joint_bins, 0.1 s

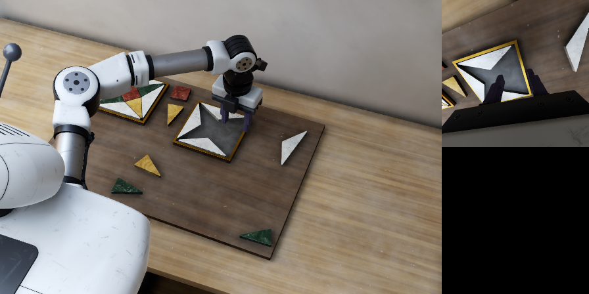R joints -26 105 98 81 74 86 -45, 812 -140 63, -1 0 -100, -13 -99 0, 49. Torso joints 596. Base. Camera -225 -464 1279, 60 21 -77, 34 -94 1

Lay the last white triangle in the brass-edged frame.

140 126 129 119 129 128 128 113 128 128 128 128
